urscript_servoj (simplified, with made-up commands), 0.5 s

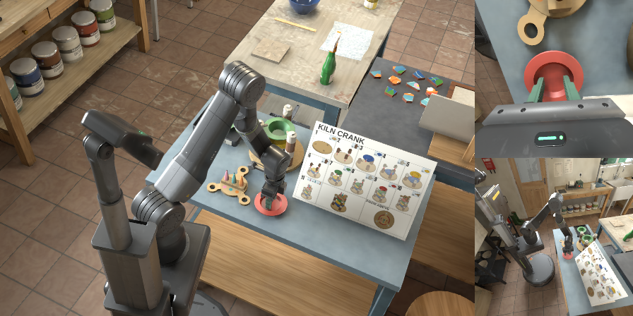R joints 34 54 100 0 26 -112, 380 -298 24, 0 0 -100, 97 -22 0, 38. Torso joints 520. Base. Camera -767 -372 1531, 65 12 -75, 21 -98 3
servoj([0.5994, 0.9418, 1.7470, 0.0014, 0.4503, -1.9463])
rq_move(168)
set_torso([0.520])
set_base([0.000, 0.000, 0.0000])

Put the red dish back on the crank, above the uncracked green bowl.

servoj([0.6001, 0.9412, 1.7452, 0.0022, 0.4532, -1.9389])
rq_move(135)
set_base([0.000, 0.000, 0.0003])
